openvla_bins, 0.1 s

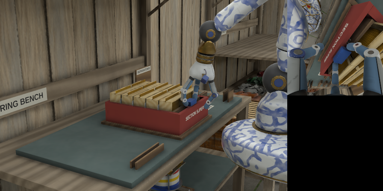R 185 21 1378, -14 92 37, -83 -31 46, 65, tips 0 -40 146, 35 21 146, -35 21 146. Base. Camera 1373, -1 -96 -27

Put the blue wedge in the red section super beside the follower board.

128 119 125 128 128 128 130 128 125 128 130 129 128 125 130 128 128 128 128
